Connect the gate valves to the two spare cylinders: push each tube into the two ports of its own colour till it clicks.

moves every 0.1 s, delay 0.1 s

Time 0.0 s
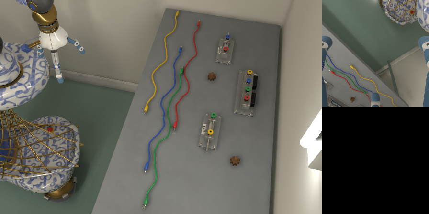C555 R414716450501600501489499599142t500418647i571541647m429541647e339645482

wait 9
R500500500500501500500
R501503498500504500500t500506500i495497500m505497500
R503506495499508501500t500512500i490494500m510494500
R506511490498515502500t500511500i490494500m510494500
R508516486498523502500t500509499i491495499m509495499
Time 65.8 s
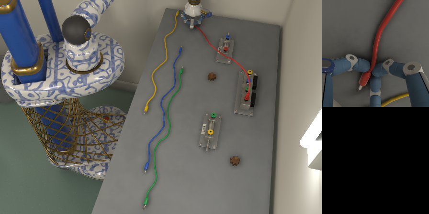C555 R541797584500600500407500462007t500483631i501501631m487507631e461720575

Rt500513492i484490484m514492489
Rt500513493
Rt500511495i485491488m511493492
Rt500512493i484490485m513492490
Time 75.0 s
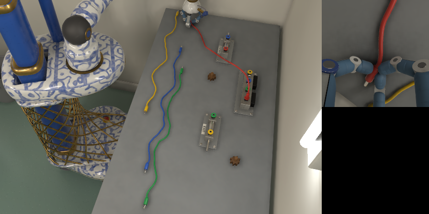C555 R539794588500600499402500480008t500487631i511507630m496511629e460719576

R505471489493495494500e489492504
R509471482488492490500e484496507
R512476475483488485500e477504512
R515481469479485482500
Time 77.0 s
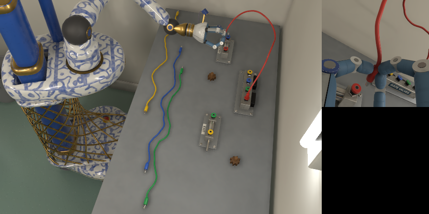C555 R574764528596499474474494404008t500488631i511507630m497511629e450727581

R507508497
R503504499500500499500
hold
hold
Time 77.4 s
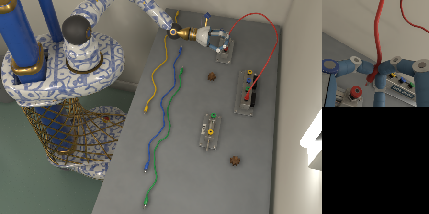C555 R577767527597498474474494404008t500488631i511507630m497511629e454731579

hold
hold
R499503500505500499500
R499507501510499498500e502502499
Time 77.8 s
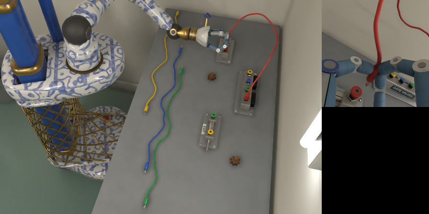C555 R577767527597498474474495404008t500488631i511507630m497511629e454731579

R500508501512499497500e502503499
R500508500511500497500e504502498
R499507500507500498500e504502498
R500507500e502503499
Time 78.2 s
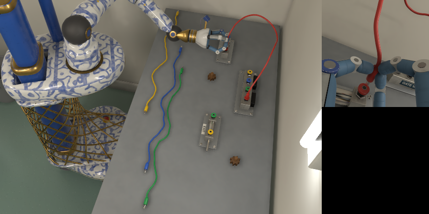C555 R576771527597497475475511404008t500488631i511507630m497511629e455732579

R500507500e502503499
R500507500e502504499
R500505500
hold
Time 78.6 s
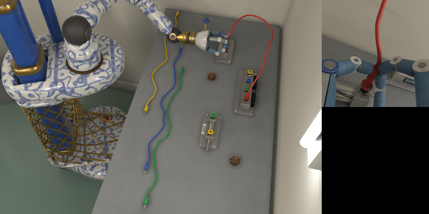C555 R576773528597497475475512404008t500488631i511507630m498511629e456733578

R500502499t500515491i484491488m507486489
hold
Rt500518488i481489484m511484485
R500504499t500525480i473484471m519480473
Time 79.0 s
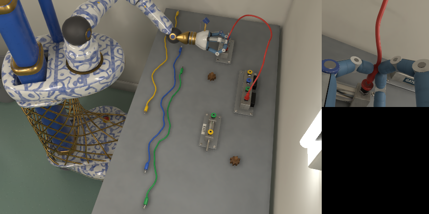C555 R576773528597497475475512404008t500488631i511507630m498511629e456733578

R500506499t500526478i472483468m519479471
R500509499t500526477i471483467m518479470
R499510498t500526477
R499512498i470483467m518479470
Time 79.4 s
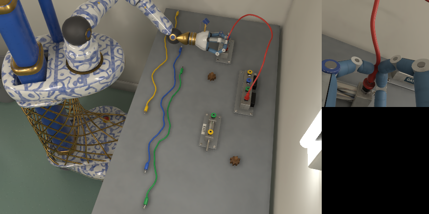C555 R576774528597497475476512404008t500489631i512506630m501510629e456734578

R500514498
R500515498t500527476
R500513498i468484466m517479469
hold
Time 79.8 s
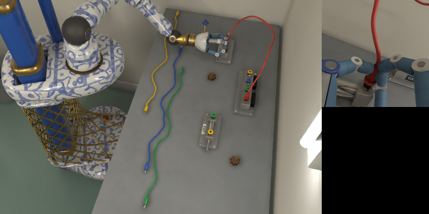C555 R576776528597496475476513404008t500489632i513506631m502510629e456736578

hold
hold
hold
hold
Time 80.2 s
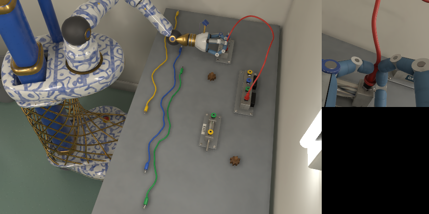C555 R576776528597496475476513404008t500489632i513506631m503510629e457736578

R500507499
R499502499
R499499499m517479468
R499497499i468483465
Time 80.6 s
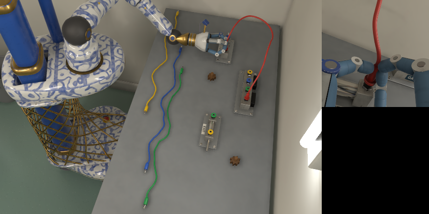C555 R576776528597498475475513404008t500489632i513506631m502510629e456735578

Rt500527475e497503501
hold
R500498499
hold
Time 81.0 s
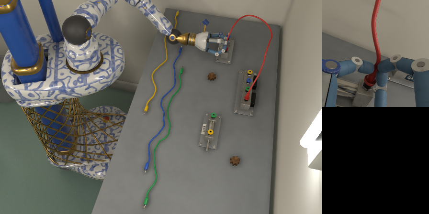C555 R576776528597498475475512404007t500489632i513506631m502510629e456735578

Rt500527476i468484466m518480468
R499499499t500521483i474487476m513483477
R499500499t500506494i488495493m500491493
R499501500t500495500i500502501m487499502
R498500500t500494500i502503502m484500503
R496500502t500495500i504503501m486500504
R493499503i503502501m489499503
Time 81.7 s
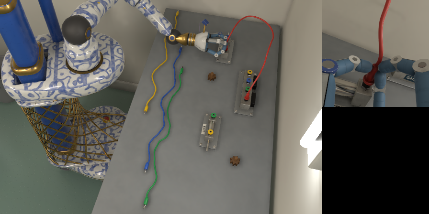C555 R575776528597497475475512404012t500484633i513508632m494511630e455735578

R485496503501501501500t500494500i506503500m487502501
R478493504503503502500m488501500
R473492501507507505500m494501500
R472494498512511508500m500499500e479465506
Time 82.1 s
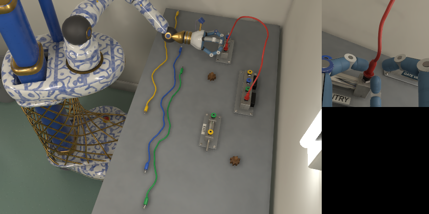C555 R570774529596499473473513405028t500479632i518511633m480512633e451731581

R474496493517516511500m503499500e480460503
R475497489520519513500e485457498
R477499487522521515500e492452492
R479500487523521516500e511432475
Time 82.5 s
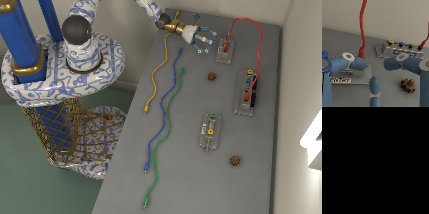C555 R558773526588520457452528417030t500477632i520511633m480511633e443714582

R480502488524521517500
R479501485525521517500
R480499484524521517500
R480498485524522517500
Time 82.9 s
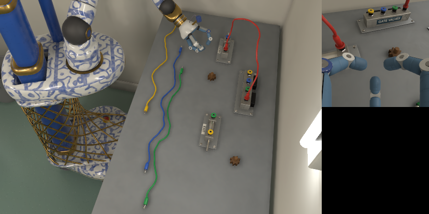C555 R548775521565555447424538447030t500477632i520511633m480511633e451683565

R480498485524522517500
R480499484524521517500
R480500484524521517500e519480434
R480501484525522517500e518486433
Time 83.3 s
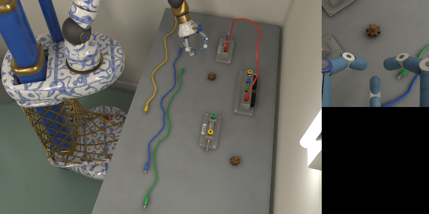C555 R539775515534583455406530485029t500477632i520511633m480511633e461665536

R480501483525522517500e515492433
R480502484524520516500e514499434
R483507485522518514500e514505434
R486512487518516512500e515511438
